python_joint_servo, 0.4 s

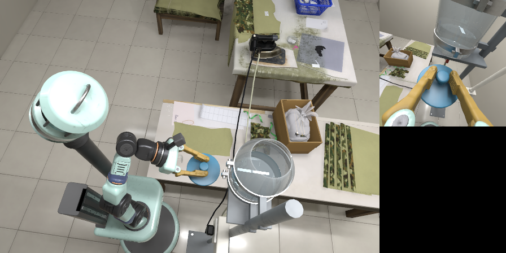R joints -72 -8 55 121 -96 44, 300 122 814, 90 0 -44, 0 -100 0, 26. Torso joints 733. Camera 284 -98 1486, -5 45 -89, 99 13 1
arm.servo_j([-1.260, -0.135, 0.953, 2.109, -1.670, 0.777])
arm.gripper.move(0.026)
torso.move(0.733)

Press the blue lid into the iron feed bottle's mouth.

arm.servo_j([-1.262, -0.153, 0.999, 2.110, -1.657, 0.802])
arm.gripper.move(0.001)
torso.move(0.776)
